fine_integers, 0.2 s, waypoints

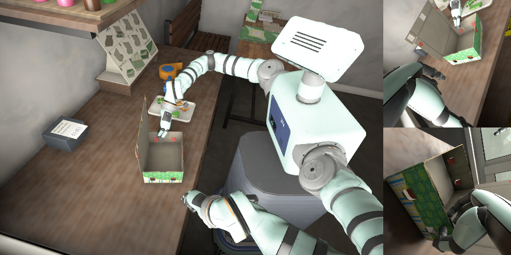R 557 -94 57, 42 1 -91, -2 100 0, 9, tips 14 23 91, 15 54 92, 5 36 63. L 425 278 168, 0 0 -100, -70 71 0, 60, tips 13 10 103, 13 -89 104, 5 -36 62. Base. Camera 485 507 725, -7 -70 -71, -100 2 8
55665,-9401,5678,-236,27073,40,903,1404,2334,9051,1459,5364,9180,543,3630,6277,42455,27799,16772,11963,-29006,15,6033,1306,1022,10299,1311,-8918,10357,508,-3624,6207,0,0,0

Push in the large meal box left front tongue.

55678,-9367,5614,-229,27065,44,390,1505,2611,9051,1559,4864,9180,541,3635,6306,42456,27803,16754,11962,-29002,0,6076,1382,1092,10316,1305,-8921,10355,508,-3625,6218,1,-5,2
